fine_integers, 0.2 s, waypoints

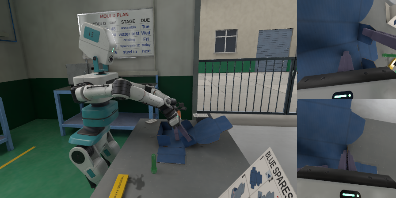R 657 -136 66, 58 1 -82, 2 -100 0, 3. L 587 -51 18, 19 -56 -81, -8 -83 55, 0. Base. Camera 610 -1092 544, -19 95 -23, 98 19 -4
65666,-13556,6576,-29896,-381,-9468,300,58682,-5126,1760,25354,-268,2701,0,0,0,0

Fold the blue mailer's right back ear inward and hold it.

63225,-13286,6618,-29564,-789,-10183,0,59067,-4505,476,25582,-195,2861,2,7,4,2
